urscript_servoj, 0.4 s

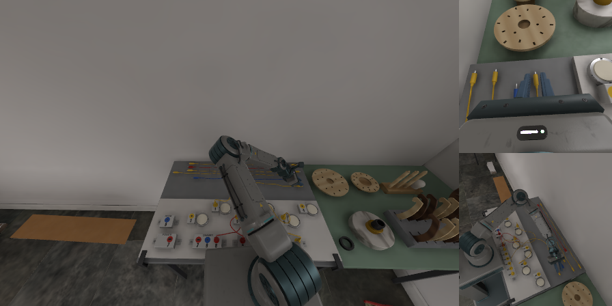R joints -25 74 -56 109 26 14 69, 498 -303 47, -5 -73 -68, -100 7 0, 20. Torso joints 569. Base. Camera 6 144 785, 72 -5 -69, -7 -100 0
servoj([-0.4389, 1.2987, -0.9853, 1.9022, 0.4493, 0.2508, 1.2128])
rq_move(208)
set_torso([0.569])
set_base([0.000, 0.000, 0.0000])

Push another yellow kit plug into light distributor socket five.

servoj([-0.4156, 1.3484, -0.9462, 1.8797, 0.4661, 0.2045, 1.2219])
